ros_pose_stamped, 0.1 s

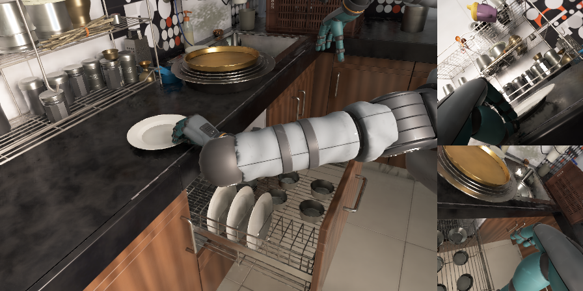R 529 23 1026, 0 0 -100, 100 0 0, 96, tips 15 -12 123, 21 106 124, 4 106 125, -13 107 122, -28 104 102. L 475 481 863, 63 53 -57, -44 -36 -82, 0, tips 15 -35 123, 17 -49 124, 5 -50 124, -13 -50 122, -28 -49 109. Camera -300 543 1318, 82 -17 -54, -24 -97 -6
right_pose: {position: {x: 0.5287, y: 0.0230, z: 1.0256}, orientation: {x: -0.707, y: -0.707, z: 0.001, w: 0.000}}
right_gripper: {position: 0.0960}
right_thumb: {thumb_x: 0.0149, thumb_y: -0.0120, thumb_z: 0.1231}
right_index: {index_x: 0.0211, index_y: 0.1056, index_z: 0.1242}
right_middle: {middle_x: 0.0039, middle_y: 0.1063, middle_z: 0.1253}
right_ring: {ring_x: -0.0126, ring_y: 0.1067, ring_z: 0.1216}
right_little: {little_x: -0.0282, little_y: 0.1043, little_z: 0.1022}
left_pose: {position: {x: 0.4750, y: 0.4810, z: 0.8634}, orientation: {x: -0.802, y: 0.376, z: -0.196, w: 0.421}}
left_gripper: {position: 0.0000}
left_thumb: {thumb_x: 0.0147, thumb_y: -0.0352, thumb_z: 0.1234}
left_index: {index_x: 0.0171, index_y: -0.0494, index_z: 0.1241}
left_middle: {middle_x: 0.0049, middle_y: -0.0502, middle_z: 0.1238}
left_ring: {ring_x: -0.0128, ring_y: -0.0496, ring_z: 0.1215}
left_little: {little_x: -0.0275, little_y: -0.0491, little_z: 0.1095}

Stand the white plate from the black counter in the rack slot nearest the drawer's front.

right_pose: {position: {x: 0.5287, y: 0.0230, z: 1.0254}, orientation: {x: -0.707, y: -0.707, z: 0.001, w: 0.000}}
left_pose: {position: {x: 0.4745, y: 0.4806, z: 0.8721}, orientation: {x: -0.808, y: 0.374, z: -0.191, w: 0.414}}
left_thumb: {thumb_x: 0.0184, thumb_y: -0.0601, thumb_z: 0.1132}
left_index: {index_x: 0.0200, index_y: -0.0355, index_z: 0.1183}
left_middle: {middle_x: 0.0050, middle_y: -0.0447, middle_z: 0.1210}
left_ring: {ring_x: -0.0117, ring_y: -0.0456, ring_z: 0.1192}
left_little: {little_x: -0.0270, little_y: -0.0486, little_z: 0.1093}
